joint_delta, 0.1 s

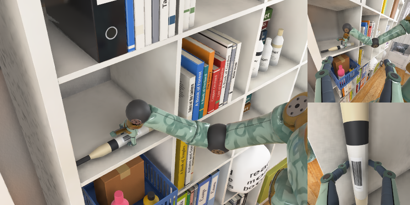R joints 40 21 -12 85 7 -104 48, 488 -281 20, 30 -30 -90, 64 -64 43, 28, tips 0 -19 96, 0 19 97. L joints 24 32 -6 104 -62 81 -148, 362 97 149, -3 -100 -7, -100 3 1, 83, tips 0 50 96, 0 -49 97. Torso joints 581. Camera 303 435 740, 11 -78 -62, -99 -13 0

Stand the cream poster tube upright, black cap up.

R500500500501500500500484t500513495i500481493
